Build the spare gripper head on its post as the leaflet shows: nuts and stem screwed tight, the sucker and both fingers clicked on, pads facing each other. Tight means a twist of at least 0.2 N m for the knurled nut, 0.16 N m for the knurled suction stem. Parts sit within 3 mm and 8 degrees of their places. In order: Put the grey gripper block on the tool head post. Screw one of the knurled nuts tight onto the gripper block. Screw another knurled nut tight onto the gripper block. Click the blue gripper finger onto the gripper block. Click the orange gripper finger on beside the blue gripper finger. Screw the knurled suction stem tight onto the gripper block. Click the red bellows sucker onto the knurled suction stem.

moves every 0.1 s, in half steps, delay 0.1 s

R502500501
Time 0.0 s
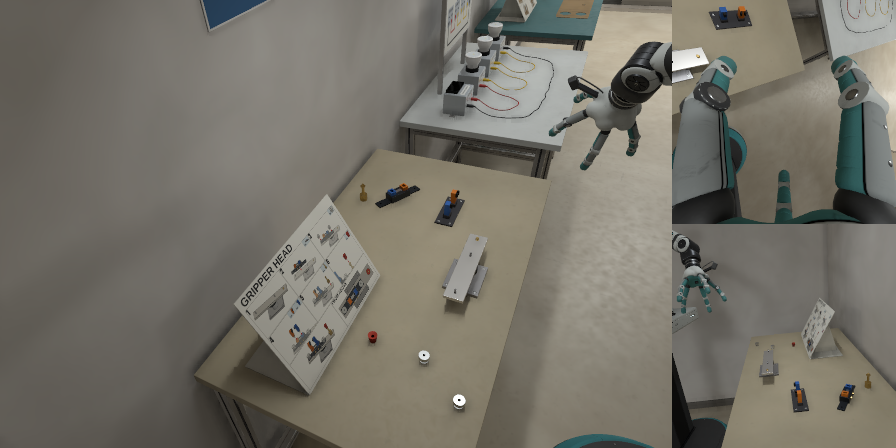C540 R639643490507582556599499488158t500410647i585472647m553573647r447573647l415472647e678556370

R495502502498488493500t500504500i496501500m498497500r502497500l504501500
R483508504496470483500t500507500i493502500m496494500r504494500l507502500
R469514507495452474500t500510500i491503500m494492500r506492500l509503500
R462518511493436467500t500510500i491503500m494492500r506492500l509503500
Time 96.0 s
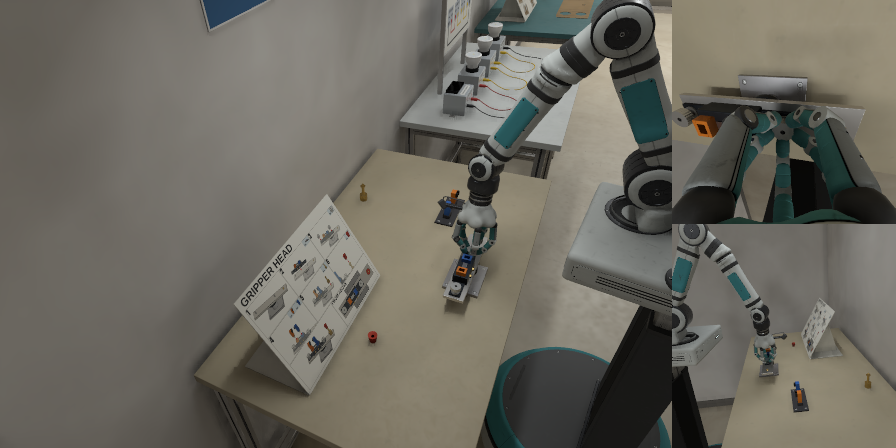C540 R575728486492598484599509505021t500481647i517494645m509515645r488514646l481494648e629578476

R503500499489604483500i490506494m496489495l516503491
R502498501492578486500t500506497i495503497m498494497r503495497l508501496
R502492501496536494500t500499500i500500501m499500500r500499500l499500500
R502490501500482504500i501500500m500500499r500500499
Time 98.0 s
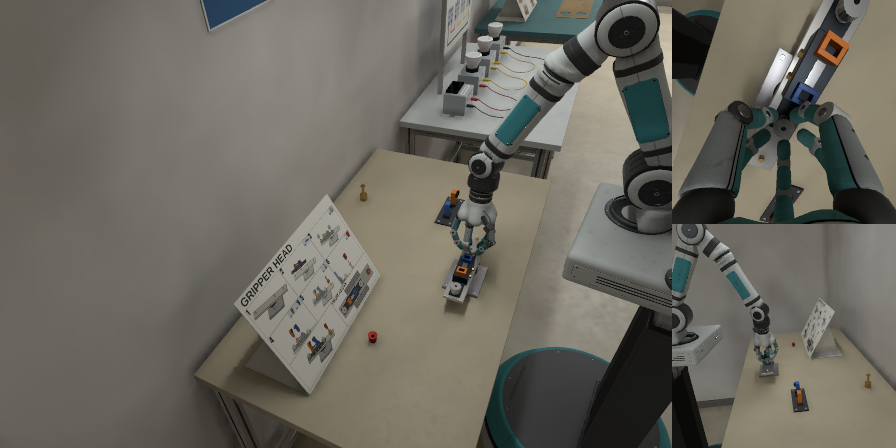C540 R575726486491598483425505566034t500475647i524492646m515520646r485520646l475492647e630578475

R502498501510396519500
R503498499508396518500
R503500499509398516500
R504500501511398517500
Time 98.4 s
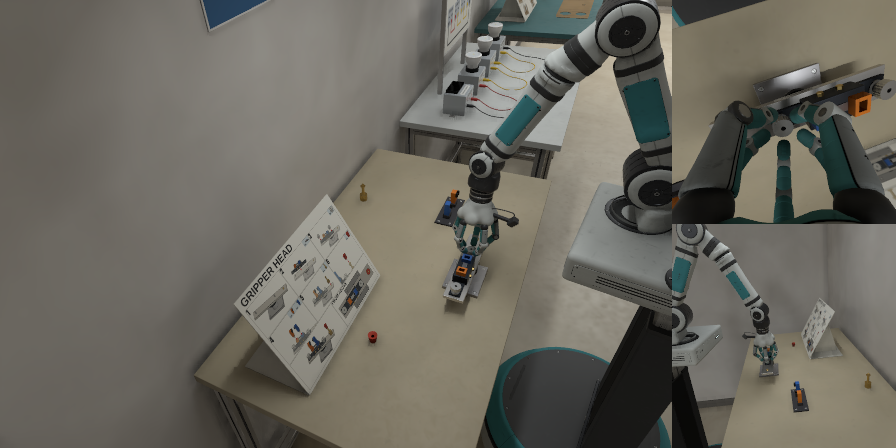C540 R575726486491598483400492504034t500475647i524492646m515520646r485520646l475492647e630578475

R504502501510398519500
R502506501508400518500
R502506501508420514500
R502502501503458508500
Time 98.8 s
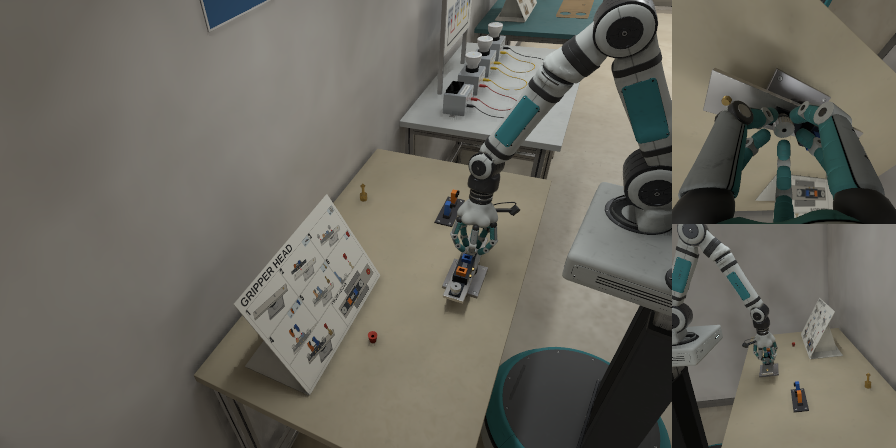C540 R575727486491598483426482435033t500475647i524492646m514520646r485520646l475492647e630578476

R504500500m501501501
Rm501502501
hold
Rm501502500
Rt500502500m500499500r501499500l501500500
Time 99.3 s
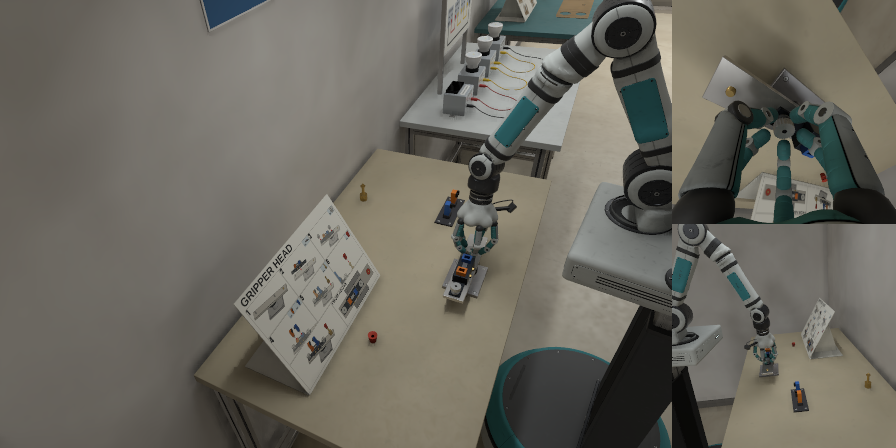C540 R575727486491598483434481428034t500475647i524492646m514520646r485520646l475492647e629578476

R502502501t500506500i496501500m497496500r503496500l505501500
R502504501503500499500i493502500m498497500
Rt500506500i496501500m497497500r503496500l505502500
R502500501500504500500t500505500i496501500m500501500r503496500l505502500
R502500501496538494500t500501500i501500500m500501500r500500499l505502500
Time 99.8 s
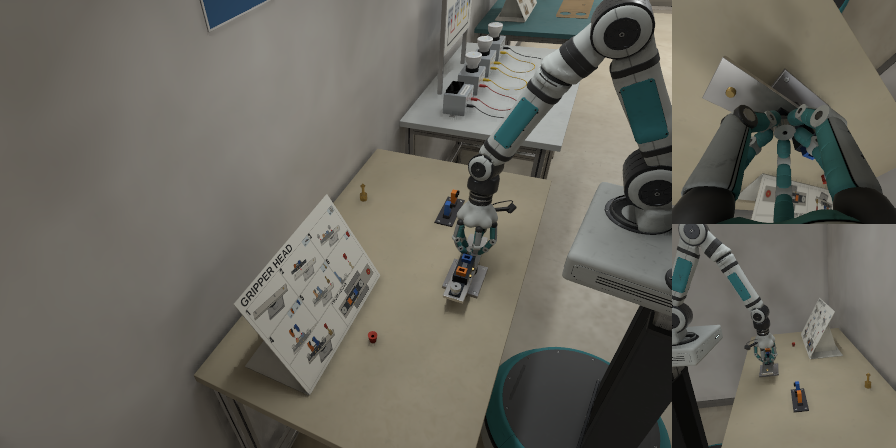C540 R575728486492598484434482427025t500480647i520494647m513517646r487517647l480493647e629579476

R502500501492578486500t500507496i491503496m494493496r506492495l508503496
R503502499491598484500t500514491i482506489m487486489r511483488l516505489
R501502498492602482500t500519488i475509483m481481484r515478484l523506484
R501500498492604482500m481483485l522505485
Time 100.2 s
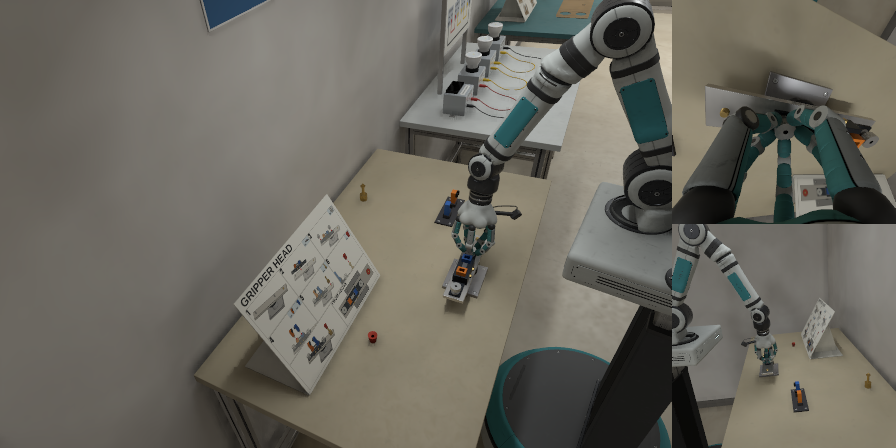C540 R575728486491598483407486466022t500482647i518493646m515514646r489516646l483496646e629579476

R501500498492604482500r514481485l521504486
R500498500492602482500m481483485r514482486
R500498500490602481500
R502498501489602483500
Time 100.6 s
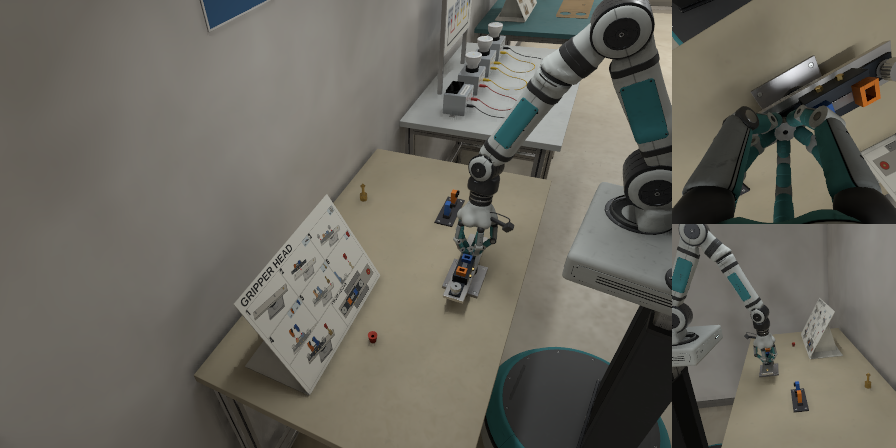C540 R575728486492598484413501549020t500482646i518493646m514513645r489514645l484495645e628579476

R500500500489604483500i477513484m480484485r514483488l521505487
R500500500490604481500i479516484r513483488l520504487
R500500500490602481500
R500500500492602482500i479517484l521504487
